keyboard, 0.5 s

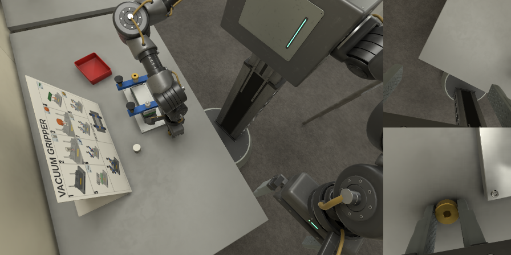R 16 825 377, 0 100 0, -45 0 89, 27. L 226 406 24, 0 100 0, -68 0 73, 110. Base. Camera 840, 11 89 44, 99 -12 0

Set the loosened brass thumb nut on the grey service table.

R> z15
